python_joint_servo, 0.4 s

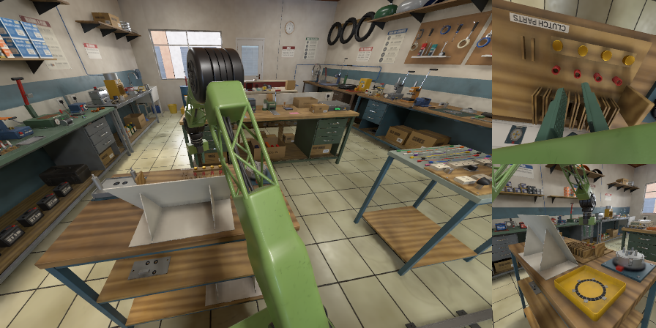R joints -7 37 91 0 52 -6, 894 105 98, 0 0 -100, 22 -98 0, 27. Torso joints 540. Base. Head -22 32. Camera 23 161 623, 78 -31 -54, -37 -93 0
arm.servo_j([-0.124, 0.640, 1.593, 0.003, 0.911, -0.098])
arm.gripper.move(0.027)
torso.move(0.540)
base.move(0.000, 0.000, 0.000)
head.move(-0.381, 0.565)

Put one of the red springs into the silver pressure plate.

arm.servo_j([-0.168, 0.697, 1.584, 0.005, 0.852, 0.321])
